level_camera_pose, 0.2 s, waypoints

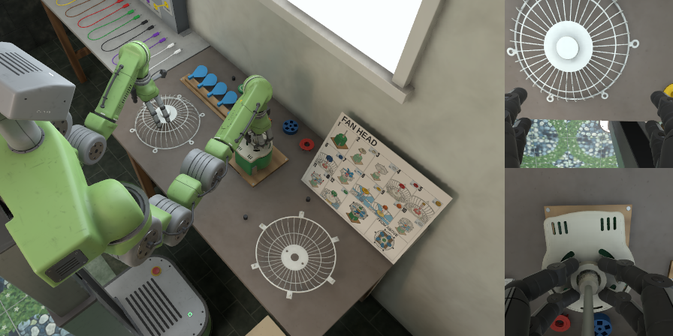R 16 1222 888, 0 100 0, -67 0 75, 19, tips 19 -17 146, 18 17 146, -18 18 146, -18 -18 146. L -354 1183 991, 0 100 0, 66 0 -75, 126, tips 18 74 147, 18 -74 147, -18 -74 147, -18 74 147. Base. Camera 1350, 0 84 54, 100 0 0
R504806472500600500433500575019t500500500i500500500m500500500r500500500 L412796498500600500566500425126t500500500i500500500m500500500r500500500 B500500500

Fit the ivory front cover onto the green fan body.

R504807472500600500433500575004t499506498i501490496m501490496r501511496 L411796498500600500566500425126
